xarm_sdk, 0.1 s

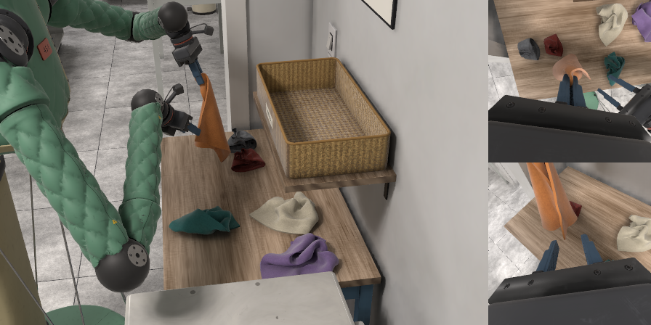R 504 58 1024, 52 51 -69, 75 -65 9, 44. L 552 182 1130, 32 -11 -94, -33 -94 0, 3. Base. Camera 495 -1550 1871, 9 85 -52, 99 -12 -3
right.set_servo_cartesian([503.7, 58.5, 1023.7, 172.7, -46.3, 54.3])
right.set_gripper_position(340)
left.set_servo_cartesian([551.6, 181.9, 1130.3, -179.9, -19.9, -19.5])
left.set_gripper_position(23)
base.move(0.0, 0.0, 0.0)

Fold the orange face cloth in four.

right.set_servo_cartesian([503.7, 58.3, 1023.8, 172.7, -46.3, 54.3])
left.set_servo_cartesian([551.5, 181.7, 1130.4, -179.9, -20.0, -19.4])
